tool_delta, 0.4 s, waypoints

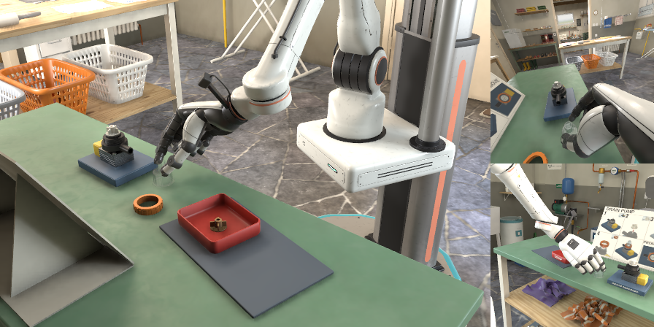R -189 526 993, -60 75 -27, -41 0 91, 17, tips 22 39 177, 22 93 178, 9 62 105, -14 57 94, -30 55 84. Camera 1355, -1 47 88, 100 2 0

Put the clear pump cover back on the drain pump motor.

R500500500500500500490t499506500i500492500m500500500r500500499l500500500
